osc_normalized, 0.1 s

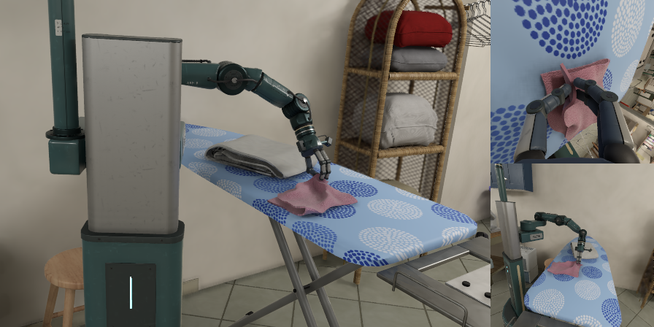R 202 -497 941, -49 -33 -81, -68 -45 59, 2, tips 0 -8 122, 10 8 123, -10 8 122. Camera -1167 -163 1385, 95 -8 -29, -6 -100 6

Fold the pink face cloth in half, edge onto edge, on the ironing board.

[0.006, 0.013, -0.013, 0.005, -0.022, -0.009, 1.00, 0.000, 0.000, 0.000, 0.000, 0.000, 0.000, 0.000, 0.000, 0.000]
